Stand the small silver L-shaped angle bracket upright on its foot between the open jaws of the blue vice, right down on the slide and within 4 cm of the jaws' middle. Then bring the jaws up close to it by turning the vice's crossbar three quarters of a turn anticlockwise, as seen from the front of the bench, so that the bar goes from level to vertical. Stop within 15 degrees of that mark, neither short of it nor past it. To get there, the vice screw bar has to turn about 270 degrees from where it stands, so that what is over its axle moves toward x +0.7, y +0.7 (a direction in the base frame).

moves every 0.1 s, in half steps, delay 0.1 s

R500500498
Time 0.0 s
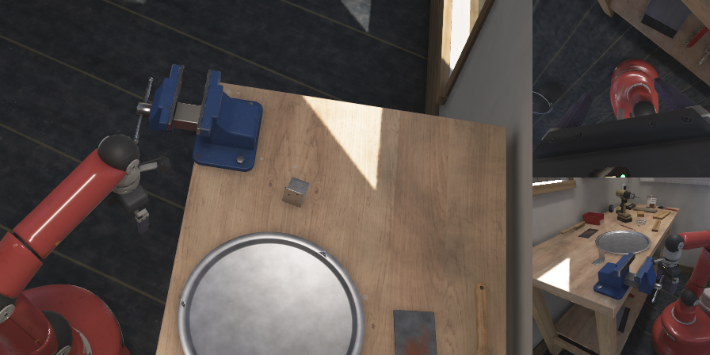C562 R458911442500600500561500421110e403874378

R500494498
R502480498e500482500
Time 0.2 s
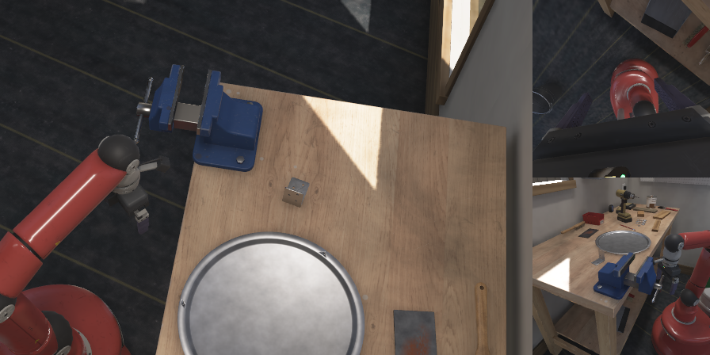C562 R458911442500600500561500421110e403874378

R502462500e500464500
R502452500e500456502
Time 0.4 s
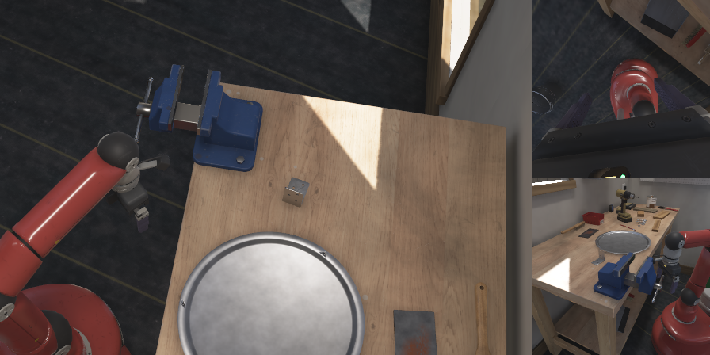C562 R458908442500600500561500421110e403873378

R500450498e502458502
R500454498e500458500
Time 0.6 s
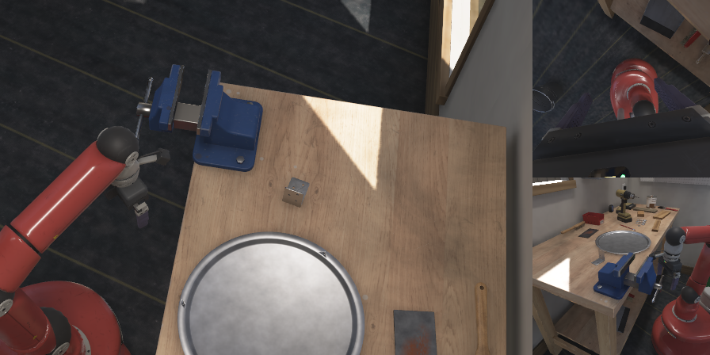C562 R459902442500600500561500421110e404868378

R500466498e498458498
R502482498e497470496
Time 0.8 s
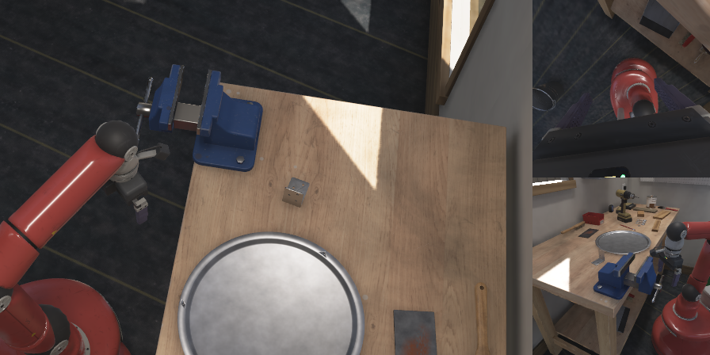C562 R458898442500600500561500421110e404863378

hold
hold
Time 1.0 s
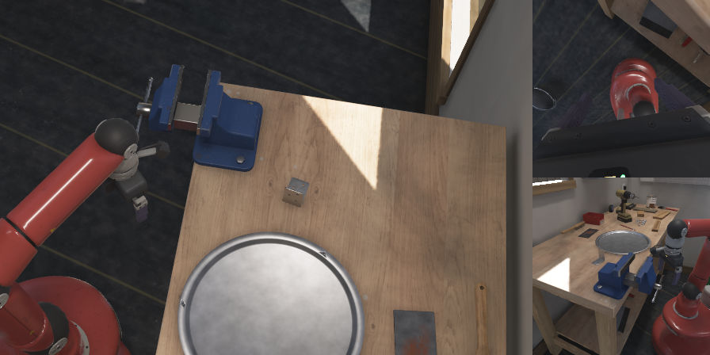C562 R458897442500600500561500421110e403860378

R500498500
hold
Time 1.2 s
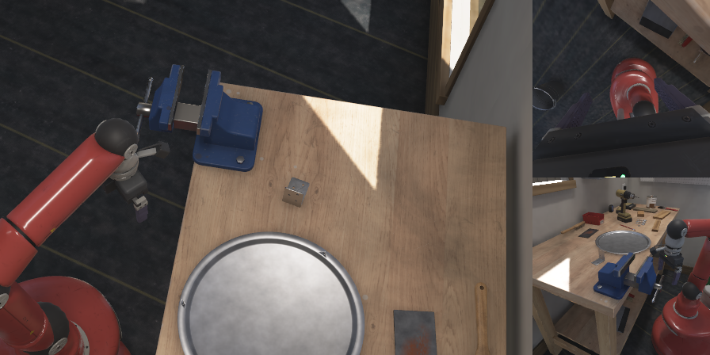C562 R458897442500600500561500421110e403860378

R502498498500500500495
R511492496501506496500
R527482493503512491490
